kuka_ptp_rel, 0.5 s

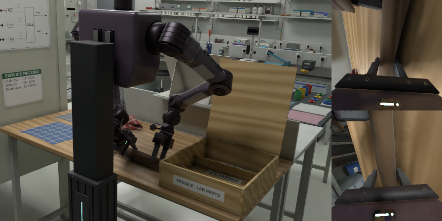R joints 54 20 -107 85 -71 -4 66, 217 -67 880, -50 0 -87, 87 0 -50, 56. L joints 50 9 -143 105 -31 -94 83, 208 73 883, 67 0 -74, -74 0 -67, 41. Torso joints 941. Base. Camera -982 -932 1544, 79 55 -28, 58 -81 4

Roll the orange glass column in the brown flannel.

R: PTP_REL {A1 -0.12, A2 0.20, A3 0.05, A4 0.01, A5 0.16, A6 0.17, A7 -0.30}
R: GRIP(47.1)
L: GRIP(39.7)
